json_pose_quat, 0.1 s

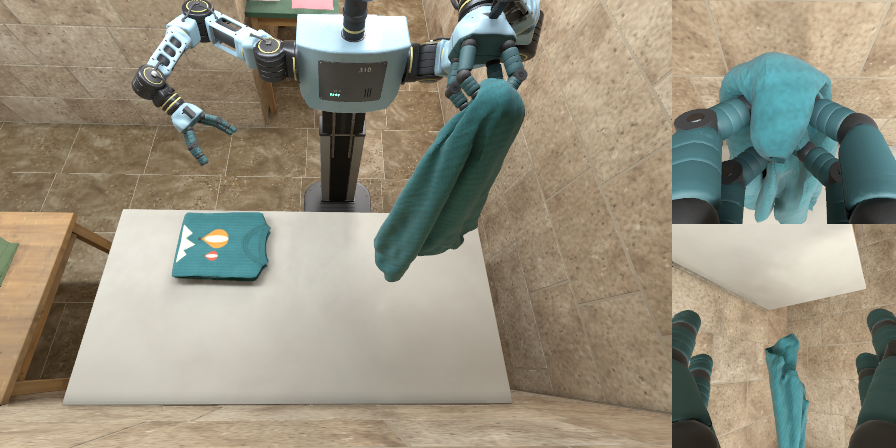R 294 -403 471, 38 64 -67, -86 51 0, 112, tips 19 -66 131, 19 66 131, -19 66 131, -19 -66 131. L 559 143 897, 94 -1 -34, -1 -100 0, 1, tips 18 5 130, 19 -12 131, -19 -2 131, -19 6 131. Base. Camera 884 -81 1226, -40 4 -91, 1 100 3
{"right": {"position": [0.294, -0.403, 0.471], "rotation": [0.355, -0.451, 0.793, 0.202], "gripper": 0.112, "thumb": [0.019, -0.066, 0.131], "index": [0.019, 0.066, 0.131], "middle": [-0.019, 0.066, 0.131], "ring": [-0.019, -0.066, 0.131]}, "left": {"position": [0.559, 0.143, 0.897], "rotation": [0.003, 0.819, -0.005, 0.573], "gripper": 0.001, "thumb": [0.018, 0.005, 0.130], "index": [0.019, -0.012, 0.131], "middle": [-0.019, -0.002, 0.131], "ring": [-0.019, 0.006, 0.131]}, "base": [0.000, 0.000, 0.000]}

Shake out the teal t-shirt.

{"right": {"position": [0.294, -0.402, 0.471]}, "left": {"position": [0.552, 0.145, 0.755], "rotation": [0.004, 0.887, -0.004, 0.462], "gripper": 0.000, "thumb": [0.019, -0.033, 0.097], "index": [0.019, 0.039, 0.076], "middle": [-0.019, 0.045, 0.072], "ring": [-0.019, -0.042, 0.073]}}
